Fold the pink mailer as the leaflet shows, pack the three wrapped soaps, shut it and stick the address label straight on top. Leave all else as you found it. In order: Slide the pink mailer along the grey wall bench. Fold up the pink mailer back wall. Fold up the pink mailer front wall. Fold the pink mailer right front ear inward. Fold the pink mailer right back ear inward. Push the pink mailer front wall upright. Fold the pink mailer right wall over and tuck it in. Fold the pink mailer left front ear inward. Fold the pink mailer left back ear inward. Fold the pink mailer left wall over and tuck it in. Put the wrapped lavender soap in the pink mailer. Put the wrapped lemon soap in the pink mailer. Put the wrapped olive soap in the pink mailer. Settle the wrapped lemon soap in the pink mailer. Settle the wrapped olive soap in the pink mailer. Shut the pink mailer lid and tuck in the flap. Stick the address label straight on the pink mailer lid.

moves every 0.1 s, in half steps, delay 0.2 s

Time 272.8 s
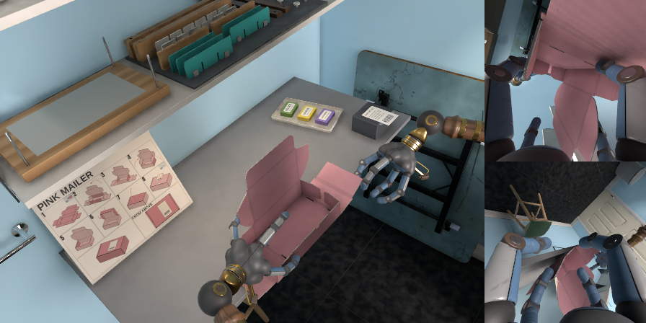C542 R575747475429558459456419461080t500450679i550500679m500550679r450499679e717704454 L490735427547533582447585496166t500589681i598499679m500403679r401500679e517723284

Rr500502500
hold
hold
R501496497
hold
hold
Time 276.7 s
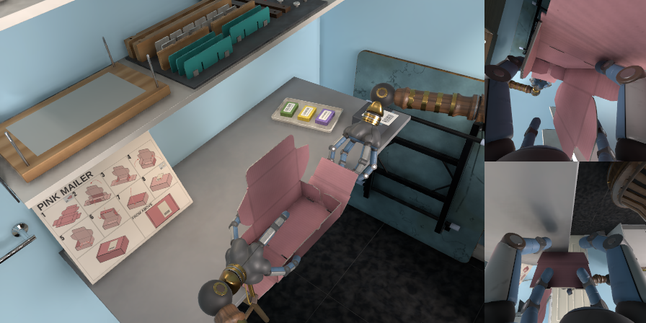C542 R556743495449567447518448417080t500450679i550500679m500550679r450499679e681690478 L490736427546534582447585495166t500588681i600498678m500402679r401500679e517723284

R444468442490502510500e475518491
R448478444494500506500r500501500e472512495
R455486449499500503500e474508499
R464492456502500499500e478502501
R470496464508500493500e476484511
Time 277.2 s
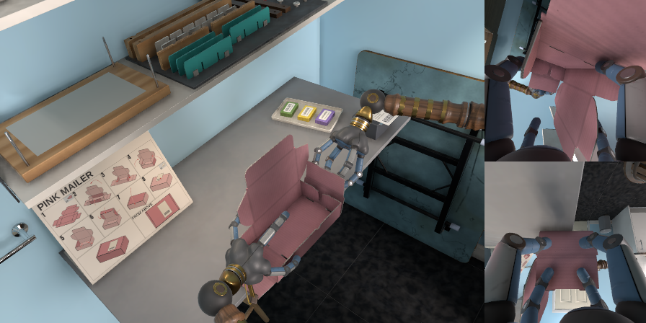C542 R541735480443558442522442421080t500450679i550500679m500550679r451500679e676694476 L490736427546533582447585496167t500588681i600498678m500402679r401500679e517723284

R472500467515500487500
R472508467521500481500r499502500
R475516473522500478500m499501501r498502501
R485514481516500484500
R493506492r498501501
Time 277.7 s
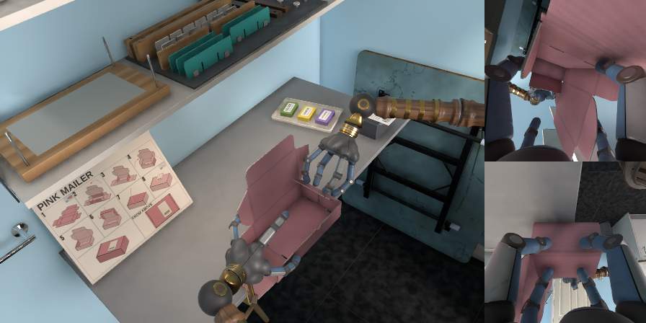C542 R534736472450570450515450415079t500450679i550500679m501549678r452500678e669686481 L490735427546534582447585495167t500589681i600499678m500402679r401500679e517723284

hold
R502502499m500501501r500499500
hold
hold
Rm500501500
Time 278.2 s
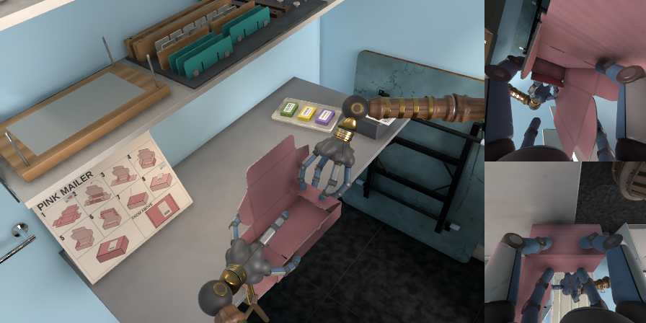C542 R532737471453575453513453412080t500450679i550500679m499550679r450501679e667685482 L490735427546534582447585496167t500589681i600499678m500402679r401500679e517723284

R500502496503500496500
R498508492510500490500
R496512489516500484500m501501500e470462517
R496512489518500483500m501500500e464458518
R494510490516500484500e462464514
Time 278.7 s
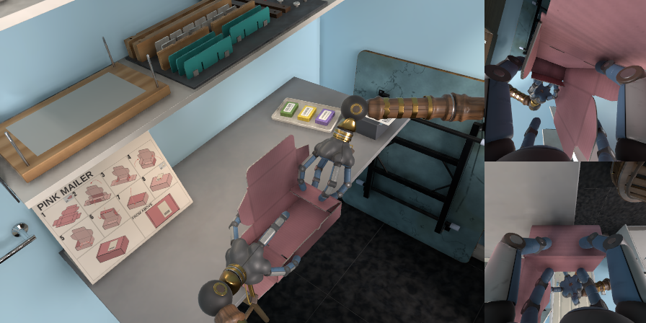C542 R532739470457579457511457410080t500450679i550500679m499550679r449500679e665681484 L490735427546534582447585496167t500589681i600499678m500402679r401500679e517723284

R496510493516500484500
R496510493516498484500r501500499
R496510493516500484500m500499500
R496510493516500484500
R494510494516500484500
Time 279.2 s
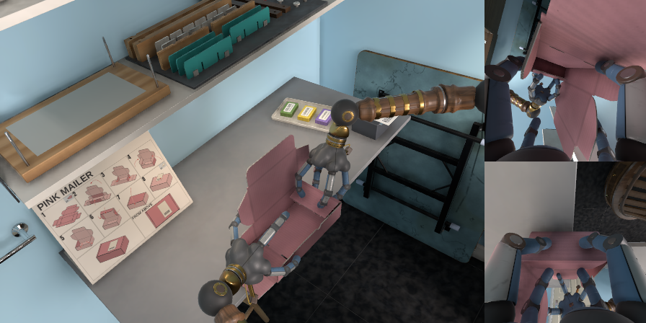C542 R531742469470590469505470405080t500450679i550500679m500550679r450500679e656672487 L490736427546533582447585496167t500589681i600499678m500402679r401500679e517723284

R495514496518500483500i499500499m500498499
R497520495521500481500t500504499i493500498m500493498r505500499e440464499
R497522495522500478500t500505499i492500498m500492498r507500499
R498518497518500483500
R501514497512500489500
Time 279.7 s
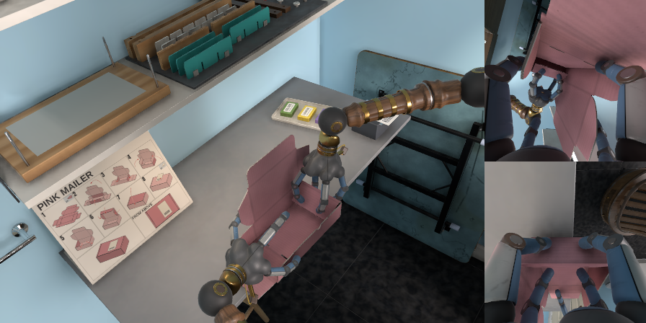C542 R531747468486598485501485401075t500452678i547500678m499547678r453500678e642663487 L490735427546533582447585496167t500589681i600499678m500402679r401500679e517723284

R504512500508500493500t500505499i494501499m501495499r504499499
R504510503t500505499i493501499m501494499r505499499
R504510503t500505499i493501499m501493499r506500499
R505510502t500505499i492501498m500491498r508500498
R505508502t500506499i491501498m500491498r508500498
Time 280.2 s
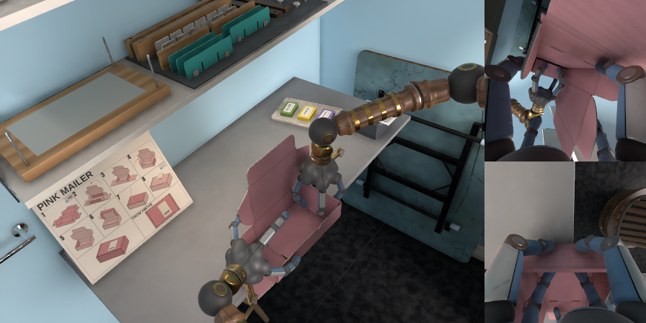C542 R531750469494600494500494400063t500458677i541499677m500540677r459500677e638662486 L490735427546533582447585496167t500589681i600499678m500402679r401500679e517723284

R504506503t500507498i491501497m500491497r508500498
R504506503t500507498i490501497m501491497r507500498
R504504503502500499500t500507498i489501497m501492497r507499498
R503502501t500506499i489501497m501492498r507499498
R501502502503500498500t500506499i490500497m501491498r508499498
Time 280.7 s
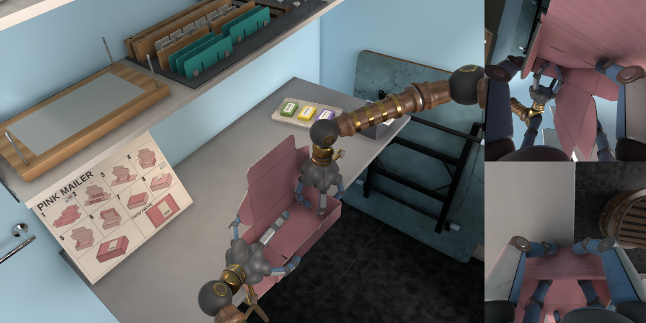C542 R532752469494600494501494400045t500466675i532499675m499531675r469500675e639663486 L490735427546533582447585496167t500589681i600499678m500402679r401500679e517723284

R504502503t500507498i488501496m501490497r509499497
R505502504t500507497i488501495m502489496r510499496
R505502504498500501500t500507497i488502495m503489495r511498496
R506502506497500502500t500507497i488502494m503488494r511498495
R507502505497500504500t500507497i487502494m503487494r512497495
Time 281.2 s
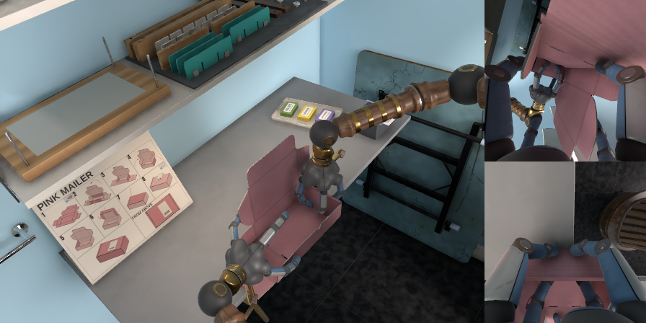C542 R533752470495600495501495400038t500470675i528498675m498528675r471501675e639663487 L490735427547533582447585496167t500589681i600499678m500402679r401500679e517723284

R508500507497500504500t500507496i487502493m504485492r513497493
R508500507t500507497i487502494m504484492r515496493
R508500507498500501500t500507496i487503493m505484491r516496491
R507500505t500507497i486503493m505484491r516496492
Rt500506497i487503493m504485492r515497492
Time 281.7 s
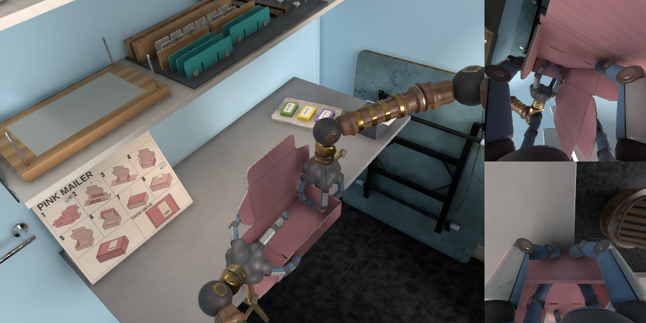C542 R533752471492599492501492400032t500474674i525498674m498526674r473501674e642664487 L490736427547533582447585496166t500588681i600499678m500402679r401500679e517723284

Ri487503493r514498493
Rt500505497i487503492m503486492r514498492
R503496501i486503492
Rr512498493
R503498501i487504493r511498494
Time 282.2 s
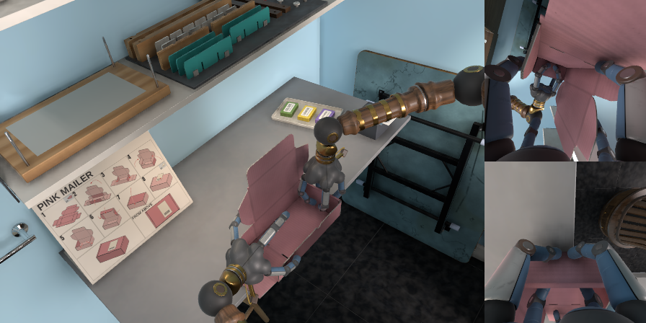C542 R534752471492599492501492400023t500477672i521498672m499520672r479500672e643664487 L490736427547533582447585496166t500588681i599499678m500402679r401500679e517723284

R503500501
Rt500503499
hold
hold
hold
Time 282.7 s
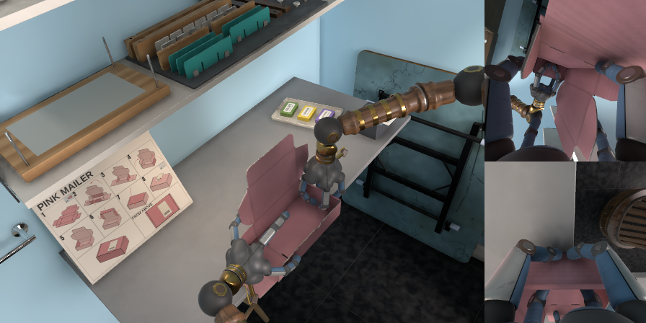C542 R534753471492599492501492400020t500479671i520498672m499519671r480500671e643664487 L490736427547533582447585496166t500588681i599499678m500402679r401500679e517723284

R490498490506500494500t500501499i492503495m502493496r507498496
R482498480512500489500t500501500i498501499m501498499r502499499
R485498481509500492500t500500499i500501500m500502501r499500501e451484491
Rt500501500m500502501
R500498496498500501500t500502499
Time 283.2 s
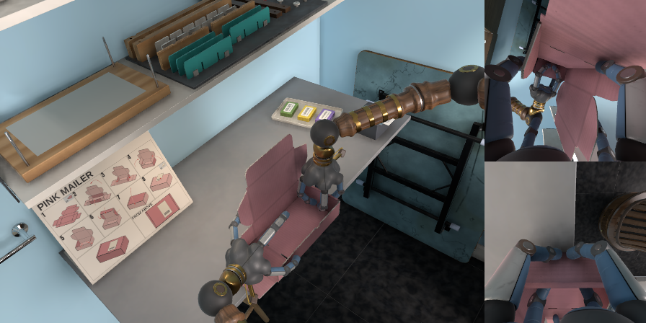C542 R533753470497600497501497400020t500477672i520496672m500517670r481499670e636662486 L489735427546533582447584496167t500589681i599500678m500402679r401500679e517723284

R503498498497500502500t500487507i512504507m500514508r486500508
R503498501t500495503i501504502m500503503r497500503
R503500501t500506498i487502494m500487495r513500495
R505500502t500519491i473500485m500473485r527500485
R506498503t500513494i481500489m500482490r518500490
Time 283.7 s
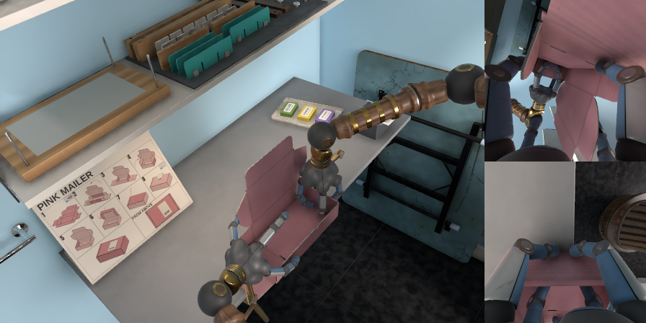C542 R532753470497600497501497400034t500471676i525500676m500524675r475500676e636662486 L489735427546533582446584496167t500589681i599500678m500402679r401500679e517723284

R505496504t500509496i482503490m502487492r514499492
R505498504t500507496i484504490m503487492r513498492
R506498506
R507498505i484505491r514497492
R507498505
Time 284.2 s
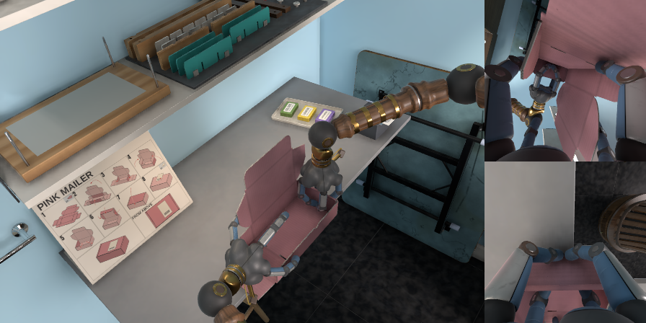C542 R533753470497600497501497400011t500482672i516497672m498513671r486502671e637662486 L489736427546533582447585496167t500589681i598499679m500402679r401500679e517723284

R506498503498500501500t500506497
R506498503494500506500m504486491r515497491
R506496506490500510500i485506490
Rr515496490 Lt500511498
R506498503497500504500i485507490m505485490r516496490
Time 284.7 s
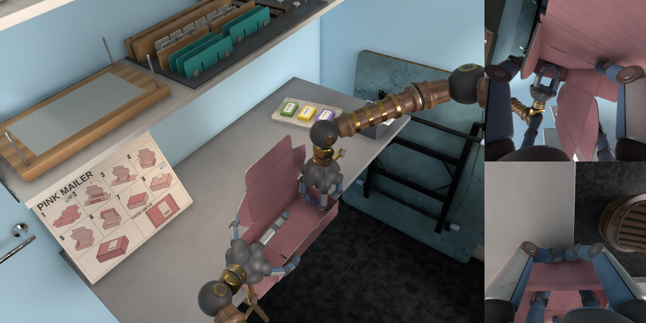C542 R534753471494600494501494400011t500483672i515497672m497513671r485502672e641663487 L490736427547533582447585496166t500588681i598499679m500402679r401500679e517723284

hold
R503498501r516495489
Ri485508490
Rm506485490
Rt500503498i488504493m504488493r513496492
